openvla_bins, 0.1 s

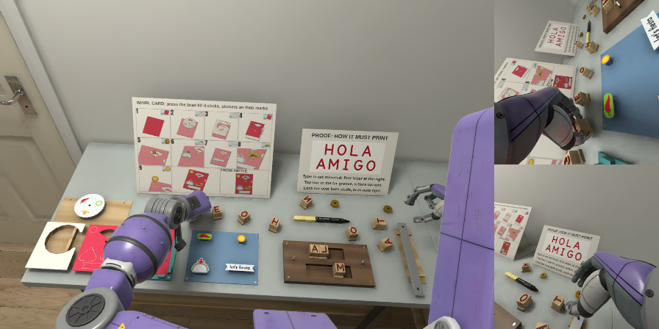R 458 124 946, -52 51 68, -9 -83 55, 36, tips 15 21 125, 24 72 125, 6 72 125, -10 41 66. L -158 144 1007, -30 33 89, -80 43 -43, 21, tips 16 -29 124, 24 -65 125, 6 -65 125, -10 -40 61. Base. Camera 894, 5 -67 -74

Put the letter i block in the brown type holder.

128 128 128 128 128 128 97 128 128 128 128 128 128 128 128 128 128 128 128 138 127 121 127 137 139 16 127 129 129 128 128 128 128 128 128 128 128 126 128 128 128
